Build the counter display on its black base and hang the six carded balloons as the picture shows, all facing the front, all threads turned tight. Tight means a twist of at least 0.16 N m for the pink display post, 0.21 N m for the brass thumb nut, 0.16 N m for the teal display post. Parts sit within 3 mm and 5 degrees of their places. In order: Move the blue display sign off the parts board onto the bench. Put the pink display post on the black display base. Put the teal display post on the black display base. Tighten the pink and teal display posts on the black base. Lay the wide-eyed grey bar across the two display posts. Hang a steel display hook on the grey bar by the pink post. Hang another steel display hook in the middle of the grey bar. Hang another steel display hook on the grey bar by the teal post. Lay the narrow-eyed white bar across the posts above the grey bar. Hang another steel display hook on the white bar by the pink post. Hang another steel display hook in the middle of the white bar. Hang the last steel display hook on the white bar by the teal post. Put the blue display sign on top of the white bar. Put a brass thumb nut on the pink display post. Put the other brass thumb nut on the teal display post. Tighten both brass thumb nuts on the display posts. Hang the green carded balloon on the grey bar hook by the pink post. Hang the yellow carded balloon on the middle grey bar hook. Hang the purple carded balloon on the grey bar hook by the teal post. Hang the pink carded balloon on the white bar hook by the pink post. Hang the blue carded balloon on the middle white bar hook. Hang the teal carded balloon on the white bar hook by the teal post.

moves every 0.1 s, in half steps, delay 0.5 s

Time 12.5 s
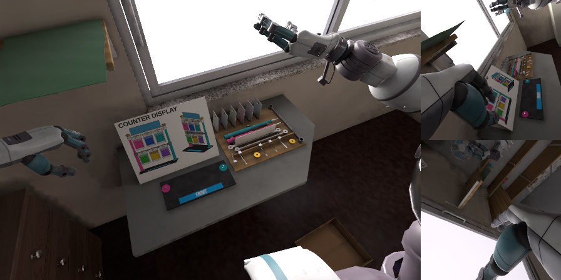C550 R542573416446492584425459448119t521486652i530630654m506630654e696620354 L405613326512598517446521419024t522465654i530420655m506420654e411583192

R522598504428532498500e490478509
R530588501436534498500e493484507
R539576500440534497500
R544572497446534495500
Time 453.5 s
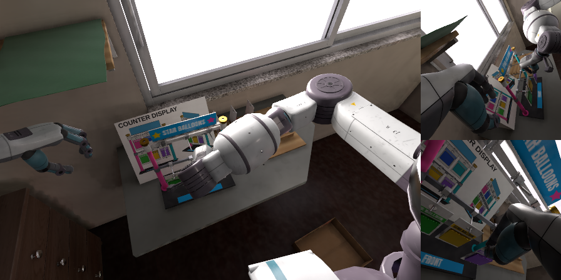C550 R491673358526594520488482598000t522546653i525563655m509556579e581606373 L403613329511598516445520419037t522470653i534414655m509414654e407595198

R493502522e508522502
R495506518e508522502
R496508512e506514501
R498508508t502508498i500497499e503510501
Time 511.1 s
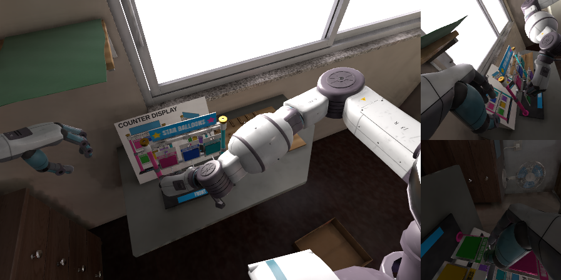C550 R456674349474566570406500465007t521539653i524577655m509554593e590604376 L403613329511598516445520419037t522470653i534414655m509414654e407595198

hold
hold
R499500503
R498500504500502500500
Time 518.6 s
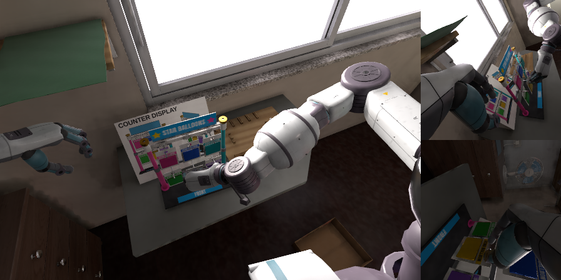C550 R476674353477567571405500469007t521539653i524577655m509554593e608602380 L403613329511598516445520419037t522470653i534414655m509414654e407594198

hold
hold
hold
hold
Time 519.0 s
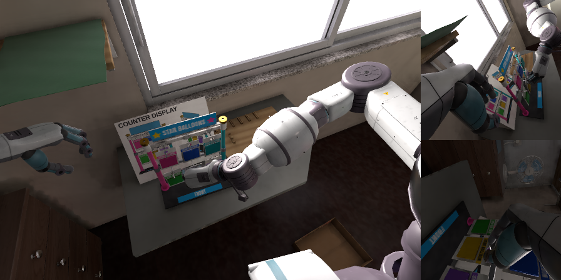C550 R475674356477567571405500469007t521539653i524577655m509554593e609602380 L403613329511598516445520419037t522470653i534414655m509414654e407594198

R499500503
R498500504
R497500507
R497500507
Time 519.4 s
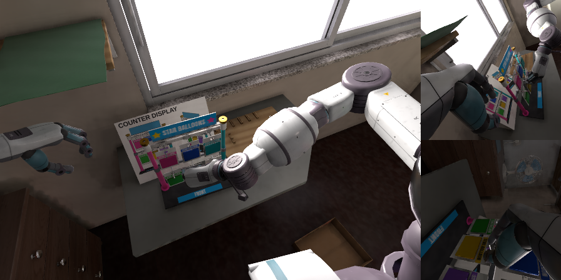C550 R475674356477566571405500469007t521539653i524577655m509554593e609603380 L403613329511598516445520419037t522470653i534414655m509414654e407594198

hold
R499500503
hold
hold
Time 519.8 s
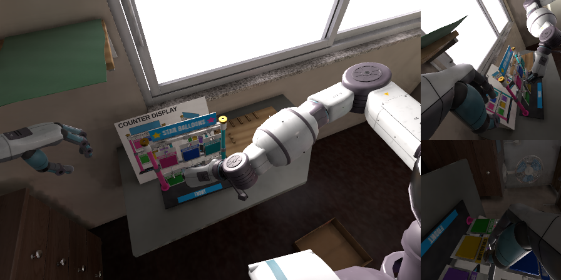C550 R475674356477566571405500469007t521539653i524577655m509554593e609603380 L403613329511598516445520419037t522470653i534414655m509414654e407594198

R503500493e494492499
R504502488t500503500i500498500e492492498
R502500489502500499500t500506500i500495500e496496501
R501500494t500506500i500495500
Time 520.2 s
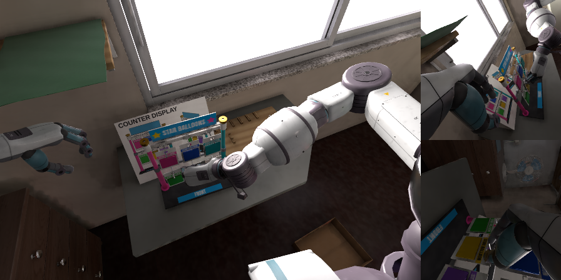C550 R475674357477566571405500469007t521539653i524577655m509554593e609603380 L403613329511598516445520419037t522470653i534414655m509414654e407594198

Rt500506500i501494500
Rt500505500i501494500
Rt500505500i501494500
Rt500505500i500494500
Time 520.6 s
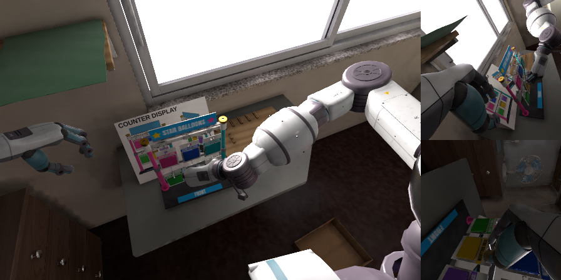C550 R475674356477566571405499469006t521539654i524577655m509554593e609602380 L403613329511598516445520419037t522470653i534414655m509414654e407594198

R500498500t500504498i500496498m500500499
R500494500t501506497i501494497m500500496
R500492500
R500492500t501508498i501493498m500500496
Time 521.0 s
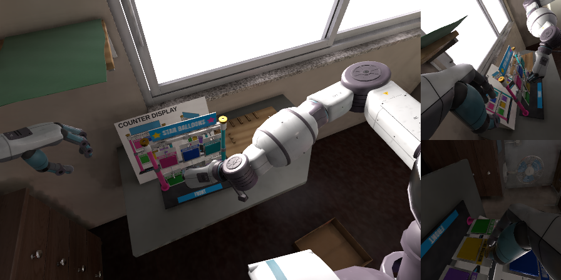C550 R475674356477566572405500469000t521547654i525569655m509554593e608602380 L403613329511598516445520419037t522470653i534414655m509414654e407595198

R500494500m500500496
R500494500m500500496
R500496500
Rm500500496
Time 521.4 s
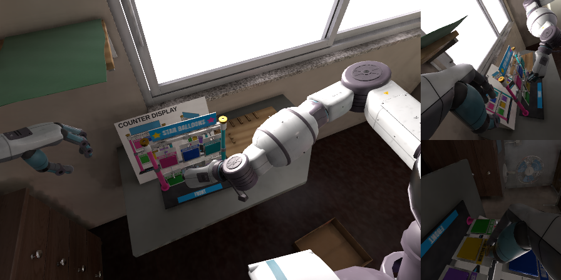C550 R475673356477566572405500469000t521548653i525568655m509554591e608601380 L403613329511598516445520419037t522470653i534414655m509414654e407595198

R500502500
R500506500
R500506500m500501498
R500506500t501506499i501494499
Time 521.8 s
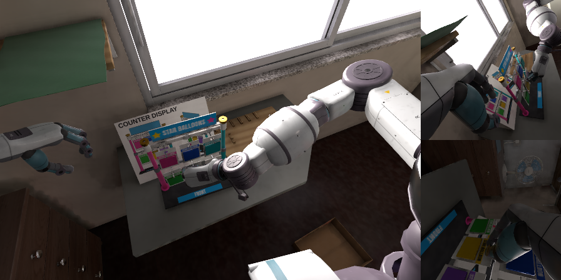C550 R475672356477566572405500469000t521549653i525568655m509554586e608600380 L403613329511598516445520419037t522470653i534414655m509414654e407595198

Rt500502500i500498500m500501500
Rt500499500i500500499m500499501
Ri500501499
Rt500499499
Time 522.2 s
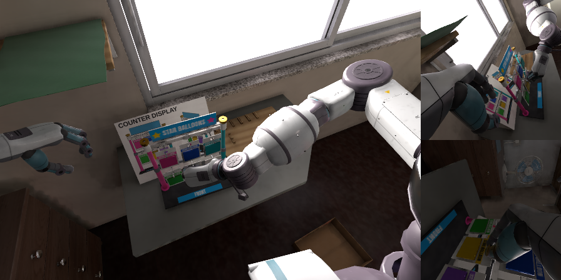C550 R475673356477566572405500469000t521549653i525568655m509554582e608601380 L403613329511598516445520419037t522470653i534414655m509414654e407595198

Ri500501500
Rt500497500i499503500
Rt500493500i499507500m500500503
Rt500492500i499508500m500500506
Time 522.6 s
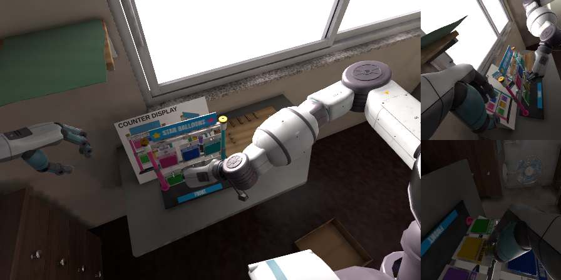C550 R475673356477566572405500469000t521547654i524568655m509555582e608602380 L403613329511598516445520419037t522470653i534414655m509414654e407595198

Rm500500506
Rm500500506
Rt501499500
Rt501500500m500500503
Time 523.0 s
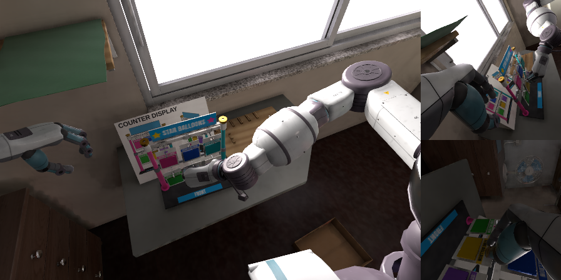C550 R475673356477566572405500469000t521545653i524571655m509554582e608602380 L403613329511598516445520419037t522470653i534414655m509414654e407595198

Rm500500502
hold
hold
R507500478
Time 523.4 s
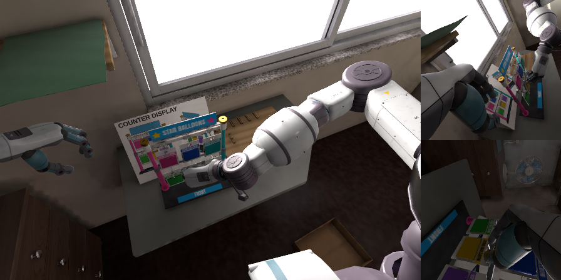C550 R475673356477566572405500469007t521539653i523578655m509554590e608601380 L403613329511598516445520419037t522470653i534414655m509414654e407595198

R515498461497500499500t500498500i500502500e494502499
R525494459493504500500t500495500i499505500e506500501
R533488473488510501500t500491500i499508500e516500502
R547484490479514502500t500489500i499510500e541498504
R555480504473518503500t500488500i499511500
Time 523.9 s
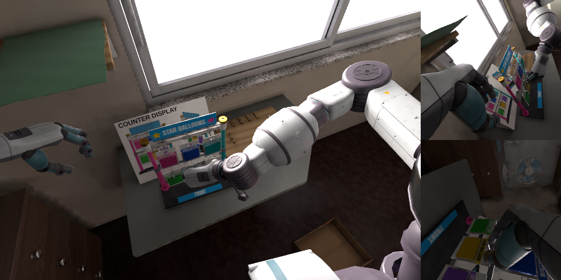C550 R475673356477566572405500469007t521538653i523578655m509554592e608601380 L403613329511598516445520419037t522470653i534414655m509414654e407595198

R561476512472522505500t500489500i499511500
R562476514470522506500t500491500i499509500
R561476512470522506500e582502500
R559476513470522508500e584502496
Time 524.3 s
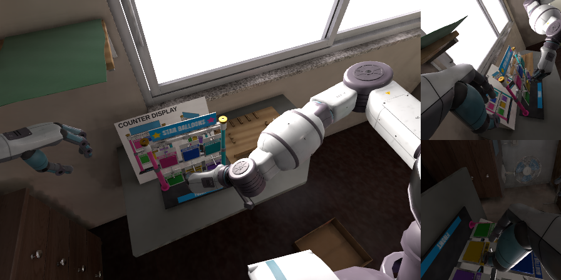C550 R482672348480572567403497475019t521530653i523586655m509554592e612602380 L403613329511598516445520419037t522470653i534414655m509414654e407595198

R559476513471522510500
R564478512471522510500
R564476512472522512500
R564478512473522513500e592516479
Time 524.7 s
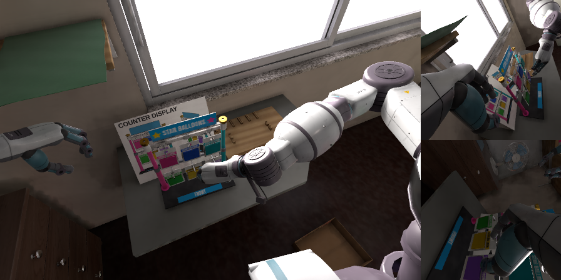C550 R495667350486584553401490491036t521519653i521597655m509554592e628603381 L403613329511598516445520419037t522470653i534414655m509414654e407595198

R564480512474522515500e594514475
R564478512475522517500
R563478511475522517500
R561480512476520518500
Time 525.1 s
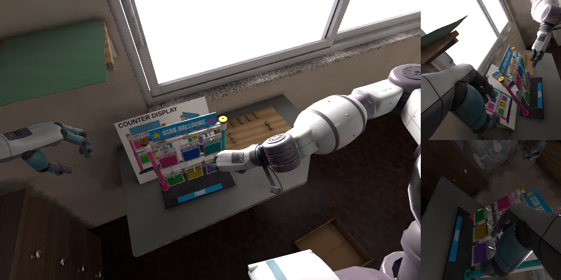C550 R508662352486592536402482509038t521518653i521598655m509554592e647606378 L403613329511598516445520419037t522470653i534414655m509414654e407594198

R552484509481516515500
R539490508486514512500e558508471
R521492503493508507500
R509498503497504502500
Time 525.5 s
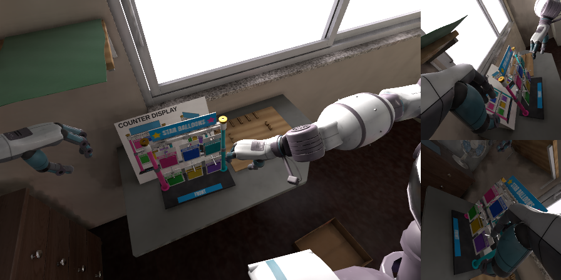C550 R521658353480595522408474528038t521518653i521598655m509554592e667610372 L403613329511598516445520419037t522470653i534414655m509414654e407595198

R503500501
hold
hold
hold
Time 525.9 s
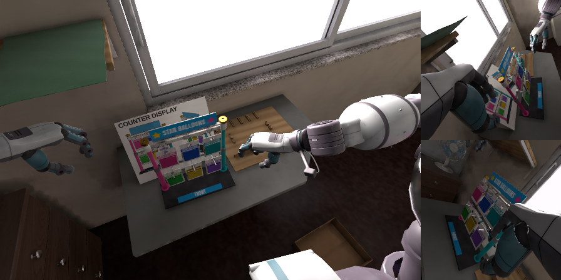C550 R529655354473595514414469540038t521518653i521598655m509554592e680612366 L403613329511598516445520419037t522470653i534414655m509414654e407595198

R486504497505496497500t500505500i500496500
R471510496509490492500t500509500i500493500
R452516494517484486500t500512500i501490500
R439520493522480483500t500511500i501489500
R433522490524478482500t500510500i501489500e397474541
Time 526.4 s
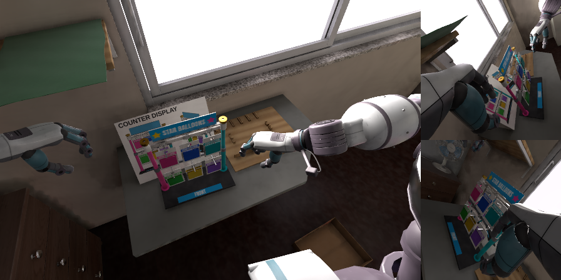C550 R529655355473595514414470541038t521518653i521598655m509554592e680612366 L403613329511598516445520419037t522470653i534414655m509414654e407595198

R434522489525478480500t500509500i501494500e396472536
R434520489528478484500t500503500i501494500e396478529
R436522488526478485500t500503500i500495500e400482524
R436524488527478487500t500500499i500497499e404482519
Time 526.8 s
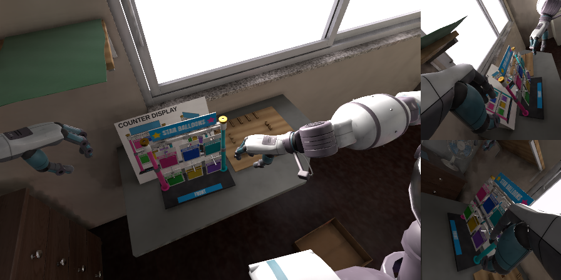C550 R521658354479595521408473528021t521529653i522588655m509554592e668610372 L403613329511598516444520419037t522470653i534414655m509414654e407595198

R436524488528478488500t501505499i501494499m500500498e405486513
R437524489529478490500t500502500i500499500m500500501e413488510
R439526488529478490500t500501500i500498500m499500500e412492506
R438522486530478492500t500503499i500496499m500500497e416492504
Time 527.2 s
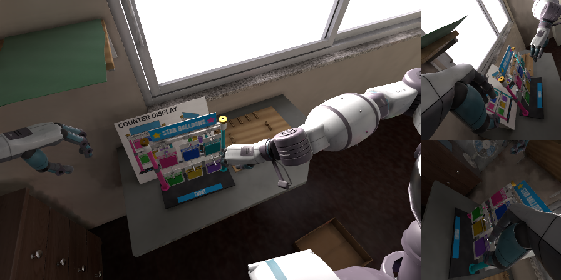C550 R508663352486592536402482509010t521536653i523580655m509554592e647606378 L403613329511598516445520419037t522470653i534414655m509414654e407595198

R438524486530478494500t500499500i500501500m500500501e417498498
R439526488531478496500t500499501m500500501e423500497
R441524491529478497500e435502496
R452520501523482499500e451502495
